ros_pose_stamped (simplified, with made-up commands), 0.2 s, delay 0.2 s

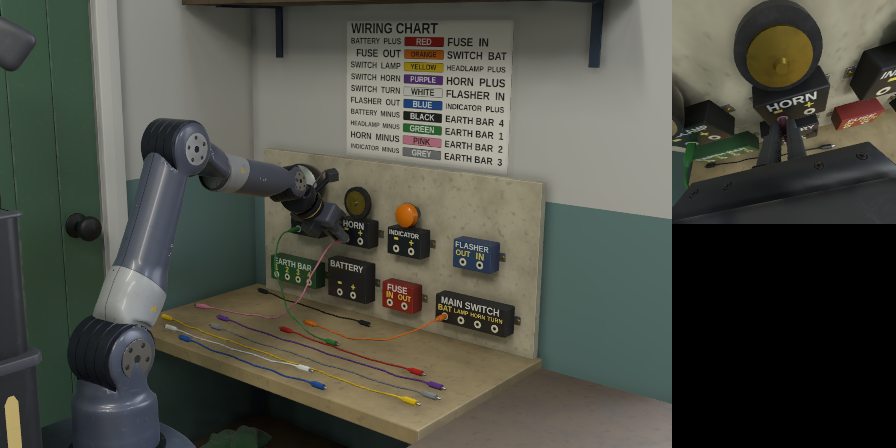R 718 60 974, 77 -1 -64, -1 -100 0, 11. Base. Camera -749 -1180 1432, 74 63 -22, 65 -76 0
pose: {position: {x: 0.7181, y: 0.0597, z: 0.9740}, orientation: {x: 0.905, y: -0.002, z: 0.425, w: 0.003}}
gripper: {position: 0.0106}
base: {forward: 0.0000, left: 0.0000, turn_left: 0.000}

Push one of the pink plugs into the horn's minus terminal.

pose: {position: {x: 0.7170, y: 0.0595, z: 0.9741}, orientation: {x: 0.906, y: -0.001, z: 0.424, w: 0.003}}
gripper: {position: 0.0216}
